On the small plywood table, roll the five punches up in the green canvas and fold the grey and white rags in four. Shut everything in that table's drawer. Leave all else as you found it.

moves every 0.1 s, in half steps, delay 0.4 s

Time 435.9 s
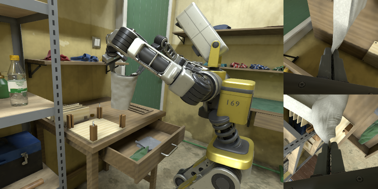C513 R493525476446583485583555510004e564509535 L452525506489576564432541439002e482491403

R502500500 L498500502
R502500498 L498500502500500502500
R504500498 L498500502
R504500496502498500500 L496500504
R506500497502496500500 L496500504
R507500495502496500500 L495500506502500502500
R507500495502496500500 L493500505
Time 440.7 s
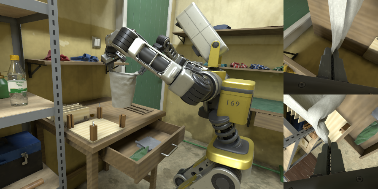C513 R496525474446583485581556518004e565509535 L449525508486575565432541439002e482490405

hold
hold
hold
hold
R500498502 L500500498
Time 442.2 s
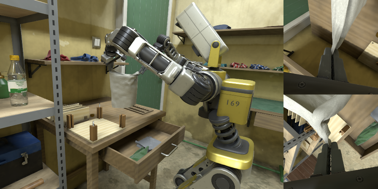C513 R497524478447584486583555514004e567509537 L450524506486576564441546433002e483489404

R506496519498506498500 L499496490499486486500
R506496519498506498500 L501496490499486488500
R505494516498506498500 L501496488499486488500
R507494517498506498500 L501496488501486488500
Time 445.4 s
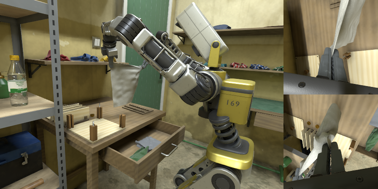C513 R500518508453588496586545476004e577507543 L455518485497586551549546426002e487482392

R493500515498508498500 L507500487497486488500
R493500515498508500500 L507500487497484488500
R493498515500508500500 L507498485495484489500
R493498515500508498500 L508498483495486489500
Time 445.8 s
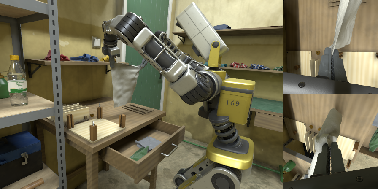C513 R498517510453588498585544471004e577506543 L456518482499587549559540430002e486482390

R492498517498508498500 L507498485495486489500
R494498518498508498500 L505498484497484490500
R494500518500508498500 L505498484497484490500
R495500516500508498500 L505498484497486490500e497506492
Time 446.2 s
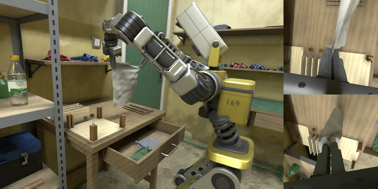C513 R496517513454589499584544467004e576506542 L459518479501589546569533436002e487481389

R495500514500508498500 L503498486497488492500e493510493
R497498514 L501498488497490494500
R499498512500506500500 L501498488497492494500
R501500512 L501498490498494496500
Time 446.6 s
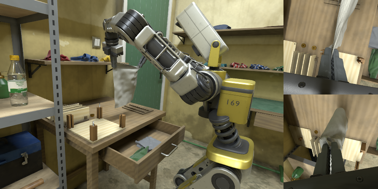C513 R494517515454589500582542462004e575506542 L460518477503590544578525443002e487481387

R499500508 L503498494498496496500
R499500506502502498500
hold
hold
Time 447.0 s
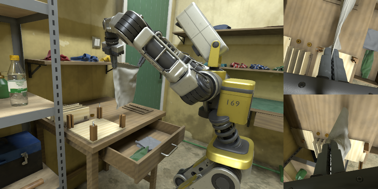C513 R494517517454589501581542459004e575506542 L461518475504590543583521448002e487482386

hold
hold
hold
hold
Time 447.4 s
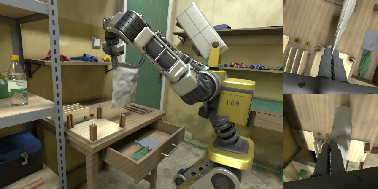C513 R493517518455589501581542459004e574505541 L462518474505591542583519448002e487482386

hold
hold
hold
hold
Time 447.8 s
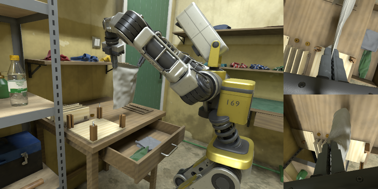C513 R493517518455589502581542459004e574505541 L462518474505591542583519448002e487482386

hold
hold
hold
hold
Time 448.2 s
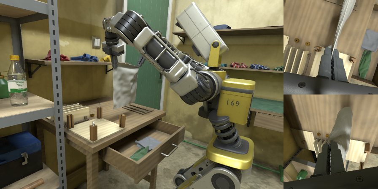C513 R493517518455589502581542459004e574505541 L462518474505591542583519448002e487482386

hold
hold
hold
hold
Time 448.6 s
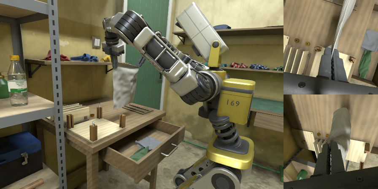C513 R493517518455589502581542459004e574505541 L462518474505591542583519448002e487482386

hold
hold
hold
hold
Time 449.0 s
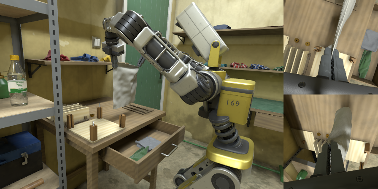C513 R493517518455589502581542459004e574505541 L462518474505591542583519448002e487482386

hold
hold
hold
hold
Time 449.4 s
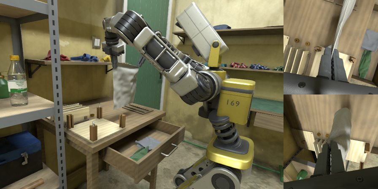C513 R493517518455589502581542459004e574505541 L462518474505591542583519448002e487482386

hold
hold
hold
hold
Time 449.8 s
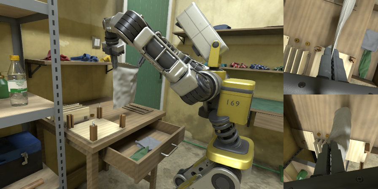C513 R493517518455589502581542459004e574505541 L462518474505591542583519448002e487482386

hold
hold
hold
L498500498500498500500
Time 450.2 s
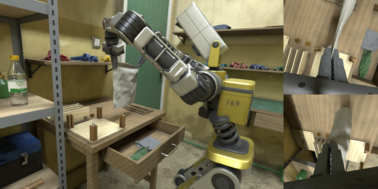C513 R493517518455589502581542459004e574505541 L462518474505591542583519448002e487482386

R500500504502502500500 L500500498500496498500
R495500506 L504498496500494498500
R493500505504500500500 L506498497500492496500
R491500507504500500500 L508498497499492494500
R489502507504502502500 L508500497499490492500
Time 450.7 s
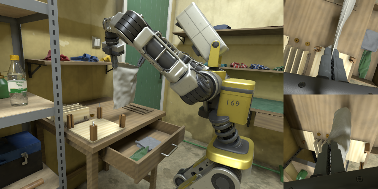C513 R493517518455589502581542459004e574505541 L462518474505591542584519449002e487482386

R487502507506502503500 L512500495499486490500
R485502507506502503500 L514500495499486490500
R486502505506502503500 L514500495497486490500
R486502505504502502500 L516500495497484490500
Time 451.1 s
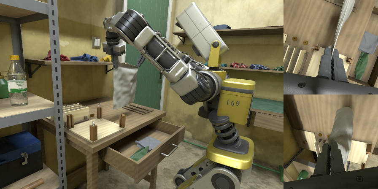C513 R491517519454589503580543459004e574505541 L463518474506591542587516454002e488481385

R484502503502504504500 L516500495499484490500e495508491
R482502500502504504500 L516500495499486488500
R482504498500504504500 L514504497497486488500
R484504501500506504500 L516502497499486488500
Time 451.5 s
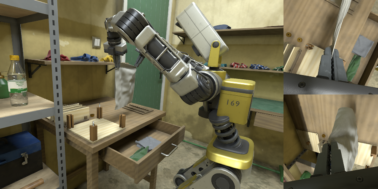C513 R488518520452588508579546459004e572505540 L466518473508591541593508464002e489480384

R484504501500506504500 L518502498499486490500
R482504498502504504500 L516502497497484490500
R484504501502504504500 L514502497497484488500
R484502501500506504500 L516502497499486488500
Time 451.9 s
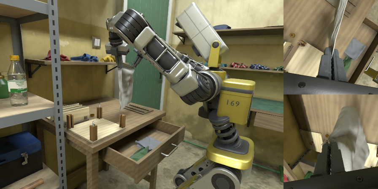C513 R485518520450586509576549457004e570505539 L470518472511590541597500474002e488481382

R482502498500506504500 L516502495499486490500
R482502500500506504500 L516502495497484490500
R484504503500506504500 L516502497497484488500e493508493
R484504501502504504500 L514502497499486488500e491512493
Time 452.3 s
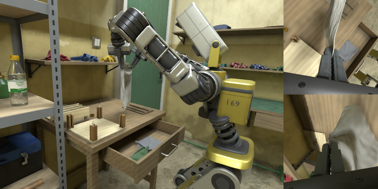C513 R481519520448585512573551454004e569506537 L473519472514590542599491485002e488481381

R482504498502504504500 L514502497499486488500
R484504499500506504500 L516502497497486490500
R486502501500506504500 L516502497497486490500
R484504499500504504500 L514502499497484490500
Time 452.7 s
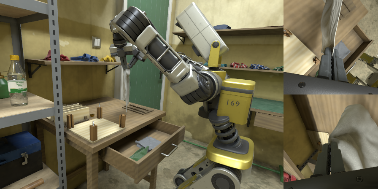C513 R477520520446583514569553451004e567506536 L477519471517589542599483497002e488482379

R482504494500504504500 L512504499497484490500
R482504494498504504500 L514504501497486490500
R483504492498504504500 L512504503497486490500
R483504490498504504500 L510504503495484489500
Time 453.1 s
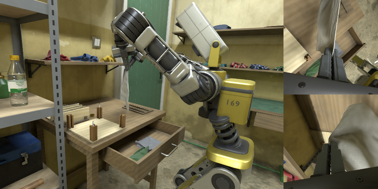C513 R474520520445582516566555449004e565506535 L480520471519588543597475508002e489482378

R483504488498504504500 L510506503495484489500
R483504490496504504500 L512506503495486489500e492510501
R483504490496504504500 L512506503495486489500
R481504488496502504500 L510506503497484490500
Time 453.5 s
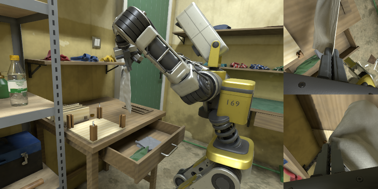C513 R470521518443580517563556446004e562507533 L483520471521588543593468519002e489481378

R483502488498502504500 L510504505497484490500
R483502488498504504500 L510504505495486489500
R483504490498504504500 L510504505495486489500
R483506490496504504500 L512506503495484489500
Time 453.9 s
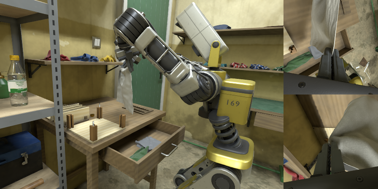C513 R466522516441579516560556443004e560507531 L485522472523588542587462531002e488482379

R483504488496504504500 L512504503495484489500
R483504488498504504500 L510504503497486490500
R483504490498502504500 L510506503497486490500
R481504490496502504500 L510506503495484489500
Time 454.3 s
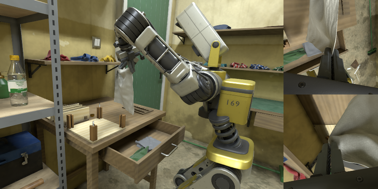C513 R462523514440578516557556440004e558508528 L487523473525587542580457541002e489481379

R481504490496504504500 L510504505495484491500
R483504490498504504500 L512504505495486491500e492508503
R483504488498504504500 L512506503495486489500
R483504490496504504500 L508506503495486489500
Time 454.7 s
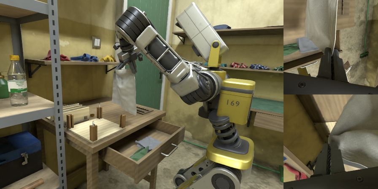C513 R459524511438577515554556438004e555509526 L489524473528586542571452551002e489481380

R485502491 L508504503497486490500
R487502493498502504500 L510504503497488492500
R489502493498502504500 L508502503497490494500
R491502493498502502500 L506502503496492496500
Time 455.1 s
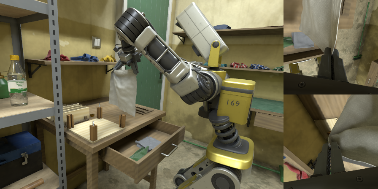C513 R455525509436576515551556434004e553509523 L492525474529586542562450561002e488482380

R492500495 L504502502498494496500
L504502500500496496500
R498500500 L502500500500498498500
hold
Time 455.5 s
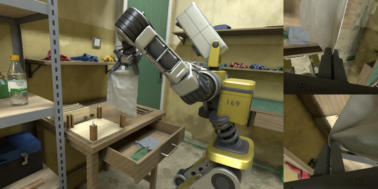C513 R452526507435575514549555433004e551510521 L493526475530585542553448567002e488481380

R500500500500502502500
hold
R500502500500500500500
hold
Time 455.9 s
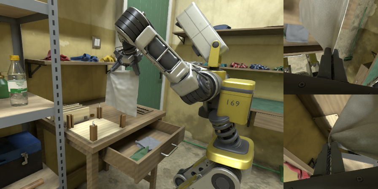C513 R451526507435575514549555432004e551509520 L494526475531585543551447568002e488481380

hold
hold
hold
hold
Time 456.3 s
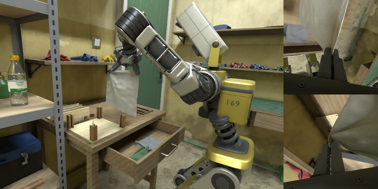C513 R451526507435575514548555432004e551510521 L494526475531585543551447568002e488481380

hold
hold
R500504500 L502506498
R500510500 L502512496
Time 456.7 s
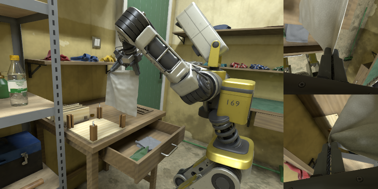C513 R451526507435575514548555432004e551510521 L494526475531585543551447568002e488481380

R500520500500500498500 L505518494
R500526500498500496500 L507524495
R502530500 L509530495
R504534502500500496500 L512534495
R507534509500502496500 L516534501
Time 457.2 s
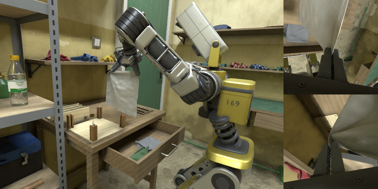C513 R451527507435575514548555432004e551511521 L494528475531585543551447568002e488482380

R510534517498502496500 L517532510
R514530523498500496500 L518530518
R516528528500500496500 L520528520
R516528528500500496500 L524528520
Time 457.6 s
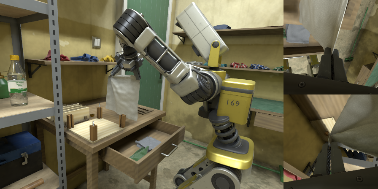C513 R452534506438577514550553432004e551514523 L496534474530585543551447568002e487483379

R516528528500502496500 L524528522
R516526528498502496500 L522526524
R517526530499502494500 L522526522
R517526530501500494500 L524526522e505492533
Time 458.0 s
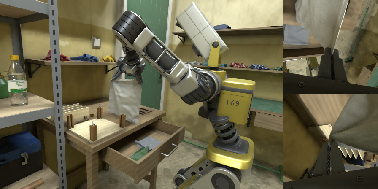C513 R456540510440579513552550431004e554517527 L499540478530585543551447568002e486483384

R517524530500500496500 L524524522e505492533
R514522527500500496500 L522520520
R510518523 L519518516
R507514517500502498500 L515514511
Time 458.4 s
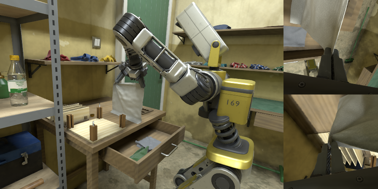C513 R460546516444582512554547430004e557520531 L503546483530585543551447568002e486482390

R505508514 L511510507
R501504510 L508506505
R499502506
hold
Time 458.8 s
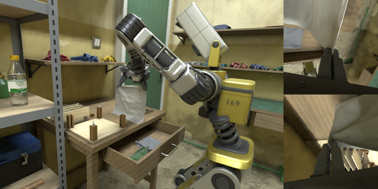C513 R463550520447584511556545430004e559522534 L507550487530585543551447568002e486482395

hold
hold
hold
hold
